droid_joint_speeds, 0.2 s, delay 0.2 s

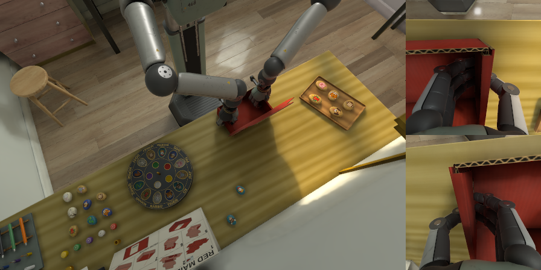R joints 84 17 -114 91 -68 -8 74, 488 -86 22, 0 -6 -100, -1 100 -6, 5, tips 0 -14 143, 23 8 145, 0 8 145, -23 9 145. L joints 86 22 -119 97 -64 -8 70, 472 128 19, 0 7 -100, 8 99 7, 4, tips 0 19 145, 23 -5 145, 0 -2 145, -23 -1 145. Torso joints 773. Base. Camera 804 -359 976, -31 13 -94, 49 87 -4

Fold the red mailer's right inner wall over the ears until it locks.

[0.01, 0.02, -0.01, -0.08, 0.01, 0.03, -0.09, 1.00, 0.000, -0.054, 0.022, 0.000, 0.023, 0.008, 0.000, 0.022, 0.007, 0.000, 0.022, 0.007, -0.01, -0.08, 0.02, -0.14, -0.01, 0.06, -0.05, 1.00, 0.000, 0.076, 0.031, 0.000, -0.023, 0.009, 0.000, -0.030, 0.012, 0.000, -0.024, 0.010, 0.000, 0.000, 0.000, 0.00]
